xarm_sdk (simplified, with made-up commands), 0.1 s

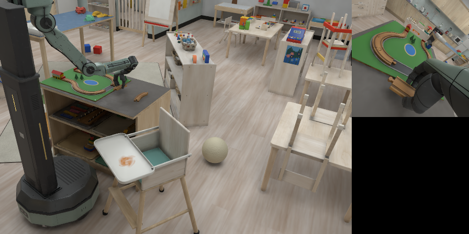R 622 -46 54, 1 0 -100, 3 100 0, 34, tips 19 29 148, 31 83 150, 8 83 150, -13 48 73. Base. Camera -897 -1673 1095, 70 49 -51, 60 -79 7
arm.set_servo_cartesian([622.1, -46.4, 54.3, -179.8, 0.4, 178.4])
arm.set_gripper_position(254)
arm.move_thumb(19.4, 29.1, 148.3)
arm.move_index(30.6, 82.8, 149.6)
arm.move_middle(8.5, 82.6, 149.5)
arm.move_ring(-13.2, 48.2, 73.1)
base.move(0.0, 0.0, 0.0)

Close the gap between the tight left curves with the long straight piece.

arm.set_servo_cartesian([617.3, -38.5, 63.1, -180.2, 0.2, 163.9])
arm.set_gripper_position(145)
arm.move_thumb(21.4, 49.1, 143.3)
arm.move_index(29.6, 72.9, 147.6)
arm.move_middle(8.0, 71.9, 146.5)
arm.move_ring(-13.2, 49.2, 70.1)
